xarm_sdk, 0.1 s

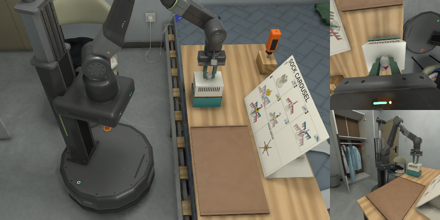R 514 153 485, 0 0 -100, -95 -32 0, 27. Base. Camera 625 -898 1448, -19 63 -76, 96 29 0
arm.set_servo_cartesian([513.7, 153.4, 484.6, 180.0, 0.2, -71.5])
arm.set_gripper_position(206)
base.move(0.0, 0.0, 0.0)

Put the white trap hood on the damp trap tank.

arm.set_servo_cartesian([514.0, 152.8, 475.8, 180.0, 0.2, -71.5])
arm.set_gripper_position(137)
